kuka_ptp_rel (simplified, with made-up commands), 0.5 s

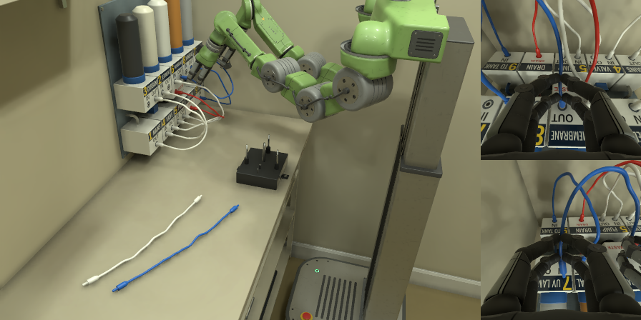R joints 14 12 76 44 142 128 34, 650 -308 1083, 50 0 -86, 0 100 0, 0, tips 18 -7 148, 18 7 147, -18 8 148, -18 -8 147. L joints -36 54 33 27 129 108 88, 691 -154 1060, 49 0 -87, 0 100 0, 0, tips 18 6 147, 18 -8 148, -18 -7 147, -18 9 148. Torso joints 673. Base. Camera 61 1280 1691, 25 -81 -54, -95 -30 1

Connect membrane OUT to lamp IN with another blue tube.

R: PTP_REL {A1 -0.04, A2 0.40, A3 -0.41, A4 -0.23, A5 0.12, A6 -0.25, A7 0.16}
R: GRIP(0.5)
L: PTP_REL {A1 0.66, A2 2.60, A3 -2.66, A4 -1.11, A5 1.12, A6 -1.69, A7 0.55}
L: SET_thumb({thumb_x 0.0, thumb_y -3.0, thumb_z -4.0})
L: SET_index({index_x 0.0, index_y 3.0, index_z -6.0})
L: SET_middle({middle_x 0.0, middle_y 3.1, middle_z -6.0})
L: SET_ring({ring_x 0.0, ring_y -2.0, ring_z -6.0})
